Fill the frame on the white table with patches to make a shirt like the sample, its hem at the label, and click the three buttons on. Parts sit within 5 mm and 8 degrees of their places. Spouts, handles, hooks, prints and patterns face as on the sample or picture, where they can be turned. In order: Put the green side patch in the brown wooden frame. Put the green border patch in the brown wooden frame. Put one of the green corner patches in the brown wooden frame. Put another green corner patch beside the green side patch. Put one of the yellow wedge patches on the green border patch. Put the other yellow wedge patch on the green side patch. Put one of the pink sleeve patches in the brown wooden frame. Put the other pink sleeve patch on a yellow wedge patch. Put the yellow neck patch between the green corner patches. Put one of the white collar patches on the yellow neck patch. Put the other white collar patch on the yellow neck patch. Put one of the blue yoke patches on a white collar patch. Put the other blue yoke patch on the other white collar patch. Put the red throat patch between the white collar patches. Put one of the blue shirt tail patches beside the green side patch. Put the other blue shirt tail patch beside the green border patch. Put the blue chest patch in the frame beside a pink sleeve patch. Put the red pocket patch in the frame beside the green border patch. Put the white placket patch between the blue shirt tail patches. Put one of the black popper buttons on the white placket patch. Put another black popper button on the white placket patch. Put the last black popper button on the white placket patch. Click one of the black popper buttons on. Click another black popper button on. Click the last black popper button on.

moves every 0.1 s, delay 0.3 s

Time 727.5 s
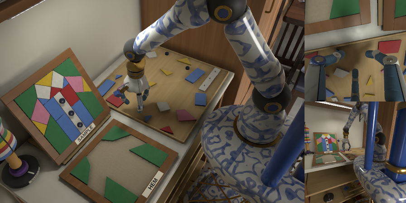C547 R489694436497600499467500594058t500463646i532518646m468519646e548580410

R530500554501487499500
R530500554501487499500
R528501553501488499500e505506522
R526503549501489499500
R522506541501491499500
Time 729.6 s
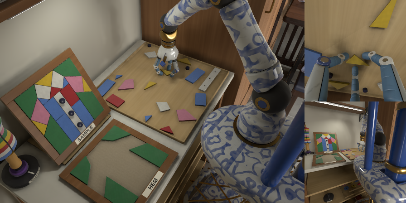C547 R517705488500600500432500573033t500477647i522513646m478512647e553588439

hold
hold
R500491500
R499482498t500505498
R496478486500501499500
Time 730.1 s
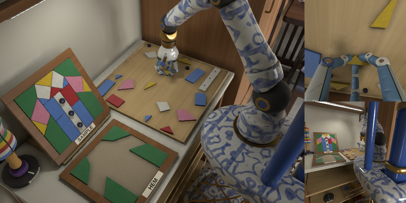C547 R517705488500600500432500573021t500483646i516509645m483510646e553588439

R492479472500501498500
R487485457500502497500
R482492446500503496500
R480497440500503496500
R481500440500502496500
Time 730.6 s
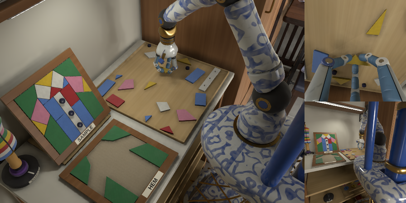C547 R515696480502600501433501574021t500483646i516509645m483510646e555581429

R481500440500502496500
R481500440499503496500
R481500440499503496500
R480500441500502496500
R480500440500502496500
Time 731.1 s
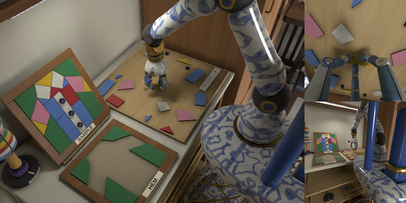C547 R504694446509600501437505577021t500483646i516509645m483510646e551578413

R481501440500503496500
R481501443500503497500
R482502446500502497500
R486505453500502497500
R488507462499502498500
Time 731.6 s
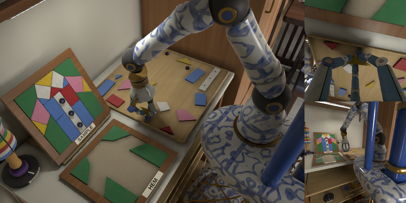C547 R494695413517599502442509581021t500483646i516509645m483510646e544581400

R492509475499501499500i493497498
R496510486
R498506494
hold
hold
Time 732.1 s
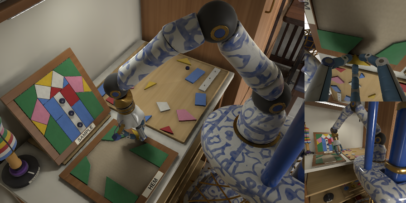C547 R488698392522598501444511582021t500483646i516510646m483510646e538586393

hold
hold
R500504500501500499500
R500508500502500499500
R499507500
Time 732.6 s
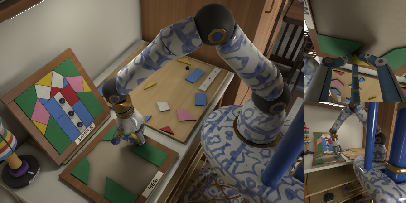C547 R487699391521598501444511582021t500483646i516510646m483510646e537586393

R500504500
R500502500
hold
hold
hold
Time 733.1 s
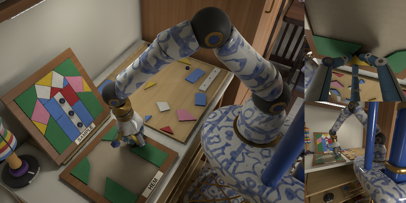C547 R487702391522597503444510582021t500483646i516510646m483510646e535588392

Rt500502499i496498498m504498498
Rt500501500i499500500m501500500
Rt500499500i501501500m499500500
Rt500498500i502501500m499501500
Rt500497500i502501500m498501500
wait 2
Rm500500499
R502500501m501500500
R505500501
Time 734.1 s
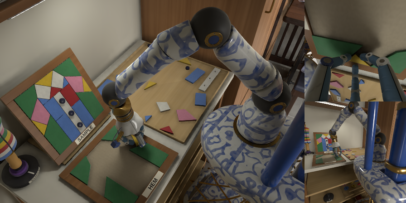C547 R487702391522597503444510582027t500479646i519511647m481511646e535588392

R506500501
R505500501
R503500501
hold
R500498500i499500499
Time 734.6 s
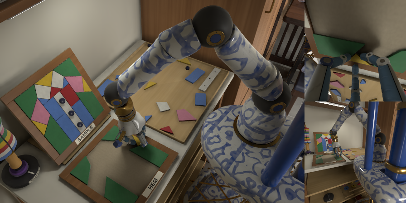C547 R489702392522598503444510582028t500479646i520512647m481511646e537587393

R499496500500500502500i498500499
R499494500499500506500
R500492500499500508500
R501493500499500507500t500498500i501500500m499500500
R500496500499500504500
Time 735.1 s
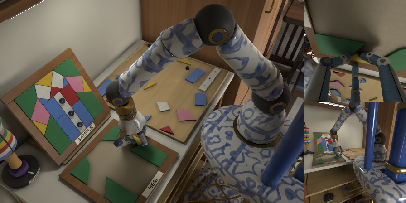C547 R489701392518598502444509582027t500479646i519512646m481511646e539585393

hold
Rm499500500
Rt500499500
R501497504t500493501i505503501m494504501
R502492510t500488501i510506501m489506501
R503490521500500501500t500487500i512507500m488507500
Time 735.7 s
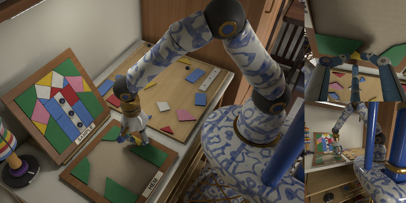C547 R489699392511599501443506582030t500477646i520512646m480511646e543582394

R504491534500501502500t500491500
R505493547500501502500
R507496556500500502500i502501500
R508499561500500502500
R508500563500500503500
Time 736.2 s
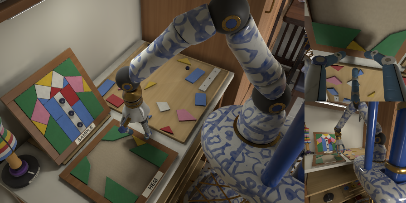C547 R490695404509600501444505583057t500463647i532518646m469518647e547579400

R508500563500500503500
R509499563500501502500
R508500562501501502500
R507501560501500503500
R507504553501500503500
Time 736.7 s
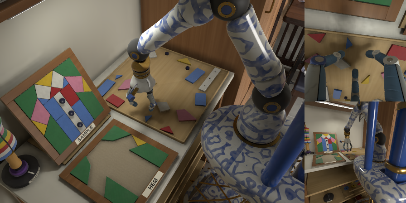C547 R494695438505600500444503583059t500463647i533519646m467519646e549580414

R506508543
R503511531500501501500
R502513519500500501500
R502510509501500501500
R500504503
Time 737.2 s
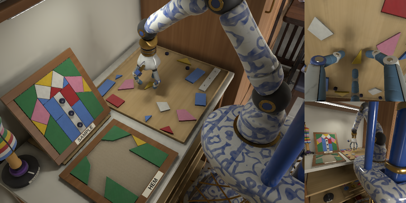C547 R498697467501600500445501583059t500463647i533519646m467519646e547585427

R500501500
hold
hold
hold
R500506500t500503500i498499500m502499500
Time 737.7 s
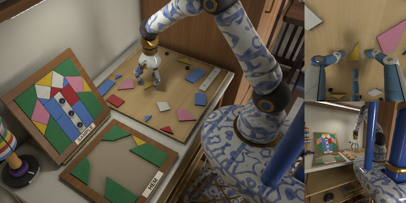C547 R498701470500600500445500583059t500463647i533519646m467519646e546587429

R500512500t500508500i493496500m507496500
R500510500t500512500i490494500m510494500
R500506500t500512500i490494500m510494500
Rt500512500i490494500m510494500
Ri490494500m510494500
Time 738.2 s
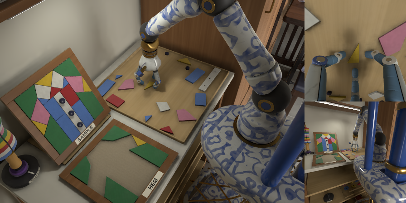C547 R498704470500600500445500583046t500470647i527516647m473516647e545588430

Rt500503499i495497499m505498499
Rt500507497i491495496m509495496
Rt500507497
hold
R500499500m506496497
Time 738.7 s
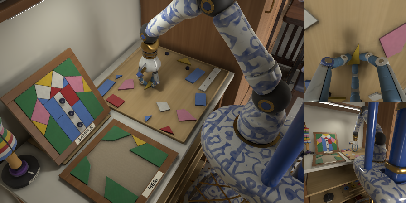C547 R498705470500600500445500583023t500481646i517510646m483510646e545589430

R500492500
R499483497499501500500t500504499i496497499m504497499
R496478486499504500500
R491478473499508499500
R485485457498512499500i496497498m504496498
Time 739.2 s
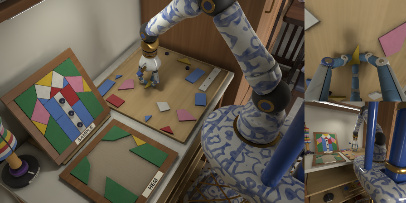C547 R498701470500600500445500584022t500482646i517510646m483510646e546587429

R482493446497516499500
R481497442497517498500
R481499441497517498500t500505498i495496497m505496497
R480500441497517498500t500506498i494496497m506496497
R480500442497517498500t500506497
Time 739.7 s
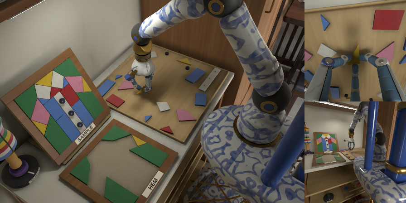C547 R490694446501600496467504594022t500481647i517510646m483509647e546583416

R480500441497518498500i494496497
R481500441497518497500
R481500441497517497500m506495497
R480500441497517497500
R480499441497517497500
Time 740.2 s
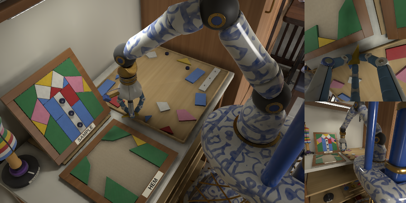C547 R479694412504599490500510600022t500482646i516510646m483509646e541584402

R480500442498517497500
R481500442498518497500
R481500441497517497500
R481500443497516497500
R482502447498516497500
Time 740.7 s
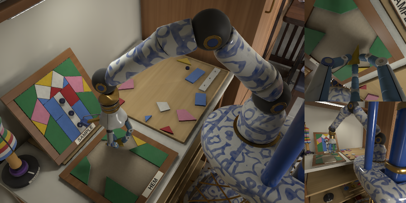C547 R469695379507599485533512593022t500481646i516510646m483509646e534590388

R485505455498514497500
R488507464499510498500
R492509476499507499500
R496509486499504499500t500505498i496496498m505496497
R498505494499502500500i497496498m504497498
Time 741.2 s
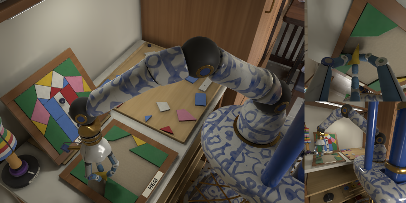C547 R460696352508598480558511581022t500481646i516510646m483509646e528600376

Rm503497498
R500500500i497497498
hold
R500501501
R501504501500501500500
R501508500
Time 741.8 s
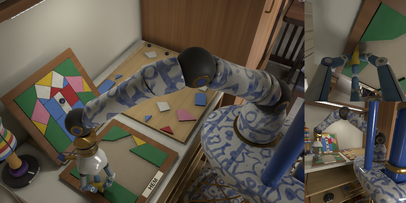C547 R459699348508597479561512578022t500481646i517509646m483509646e526603375

R500507500
R500504500
R500502500
hold
hold
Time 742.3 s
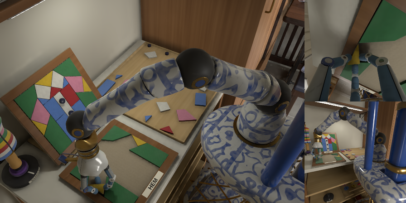C547 R459702348508597479562512578022t500481646i517509646m483509646e525604374

Rt500502499i498499499m502498499
Rt500499500i499500500m501500500
Ri501500500m499501500
Rt500499500i502501500m498501500
Rt500498500i502501500m497501500
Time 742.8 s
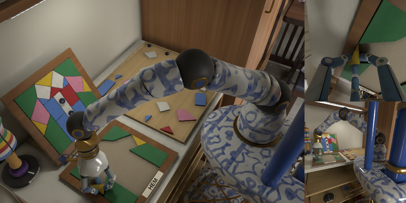C547 R459702348508597479562512578023t500480646i517510646m483509646e525604374

Rm498501500
hold
hold
R500500499m499501501
R500500496
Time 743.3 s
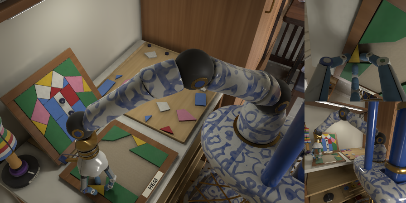C547 R459702348508597479562512578028t500478646i519511646m481510646e525604374

R500500495m498501501
R501500497
R501500498
hold
R500499500
R500496501502500501500i499499499
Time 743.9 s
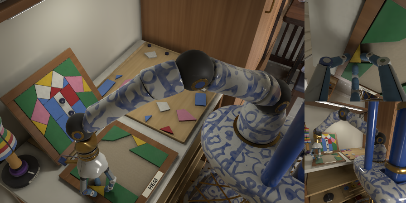C547 R459702347508597479562512578029t500478646i520511646m480511646e525604374

R500493501505500502500m501500500
R500491500508500503500t500499500m501500500
R500493500507500503500i501501501
Rt500499500m499500500
Rt500499500m499500500
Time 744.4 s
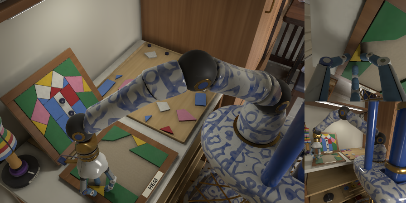C547 R459700347505599486561508578029t500478646i519511645m480512646e528603371

R500500501501500500500
hold
hold
R502496499499500500500t500494500i505503500m495503500
R504493498497499499500t500489500i510506500m490506500
